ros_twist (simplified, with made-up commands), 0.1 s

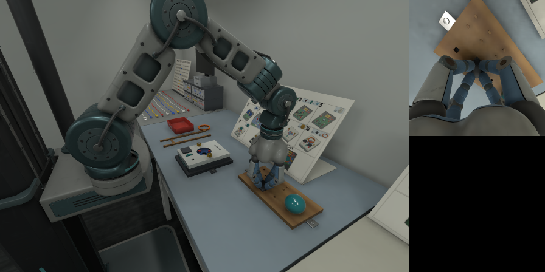R 477 -238 836, 0 0 -100, 2 -100 0, 18, tips 0 -18 157, 19 0 158, 0 19 158, -18 0 158. Base. Camera 122 -572 1224, 37 81 -45, 90 -43 -2

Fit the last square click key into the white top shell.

twist: {linear: {x: 0.000, y: 0.005, z: 0.020}, angular: {x: 0.00, y: 0.00, z: 0.00}}
gripper: {position: 0.003}
thumb: {thumb_x: 0.000, thumb_y: 0.000, thumb_z: 0.000}
index: {index_x: 0.000, index_y: 0.000, index_z: 0.000}
middle: {middle_x: 0.000, middle_y: 0.000, middle_z: 0.000}
ring: {ring_x: 0.000, ring_y: 0.000, ring_z: 0.000}
cmd_vel: {linear: {x: 0.000, y: 0.000}, angular: {z: 0.00}}
